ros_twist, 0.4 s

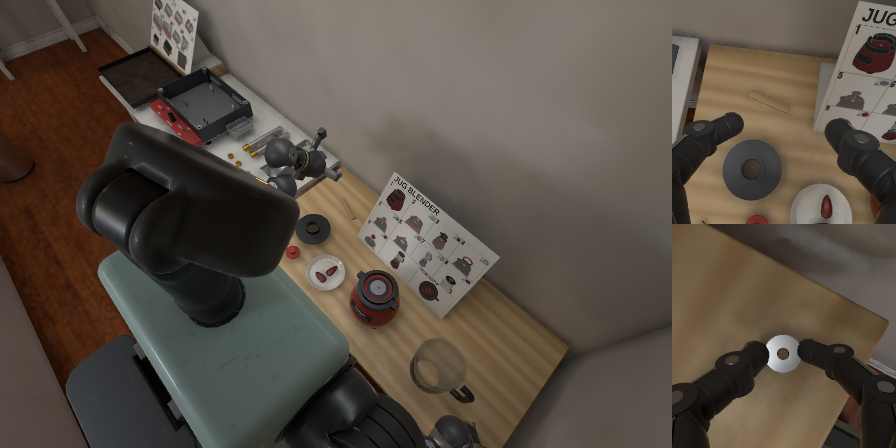R 313 -467 36, 26 -42 -87, -85 -53 1, 17, tips 0 -19 144, 23 95 136, 0 16 146, -23 97 134. L 509 308 375, 67 4 -74, 4 -100 -1, 53, tips 0 37 145, 23 -100 131, 0 -34 146, -23 -98 133. Base. Camera 58 -199 1131, 37 39 -84, 73 -69 0

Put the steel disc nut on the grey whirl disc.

right_twist: {linear: {x: 0.009, y: 0.013, z: 0.060}, angular: {x: 0.02, y: 0.00, z: 0.00}}
right_gripper: {position: 0.002}
right_thumb: {thumb_x: 0.000, thumb_y: 0.000, thumb_z: 0.000}
right_index: {index_x: 0.000, index_y: -0.022, index_z: 0.012}
right_middle: {middle_x: 0.000, middle_y: 0.000, middle_z: 0.000}
right_ring: {ring_x: 0.000, ring_y: -0.022, ring_z: 0.013}
left_twist: {linear: {x: -0.001, y: 0.000, z: 0.000}, angular: {x: 0.00, y: 0.00, z: 0.00}}
left_gripper: {position: 0.054}
left_thumb: {thumb_x: 0.000, thumb_y: 0.000, thumb_z: 0.000}
left_index: {index_x: 0.000, index_y: 0.000, index_z: 0.000}
left_middle: {middle_x: 0.000, middle_y: 0.000, middle_z: 0.000}
left_ring: {ring_x: 0.000, ring_y: 0.000, ring_z: 0.000}
cmd_vel: {linear: {x: 0.000, y: 0.000}, angular: {z: 0.000}}
